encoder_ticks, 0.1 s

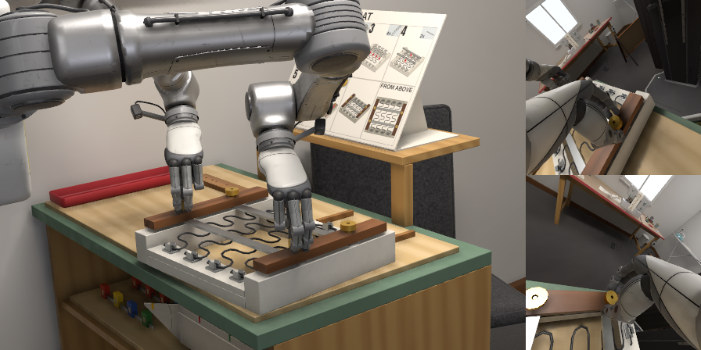R joints 87 41 -101 89 -86 99 0, 527 -186 110, 0 0 -100, -44 -90 0, 29, tips 15 28 134, 25 74 135, 7 73 135, -11 43 71. L joints 93 57 -109 115 134 -36 -74, 500 136 109, 0 0 -100, 43 90 0, 30, tips 15 -28 134, 26 -74 135, 7 -74 135, -11 -43 71. Torso joints 751. Base. Camera -288 -1266 592, 55 79 -26, 81 -58 -5
3034,2509,901,3060,1073,3177,2044,29,15,28,134,25,74,135,7,73,135,-11,43,71,3111,2698,805,3351,3568,1635,1205,30,15,-28,134,26,-74,135,7,-74,135,-11,-43,71,751,0,0,2048

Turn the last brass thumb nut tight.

3034,2510,901,3063,1073,3177,2047,23,16,31,134,25,70,135,7,70,135,-11,43,71,3111,2699,805,3353,3568,1636,1204,20,16,-32,134,26,-69,135,7,-69,135,-11,-43,71,751,0,0,2048
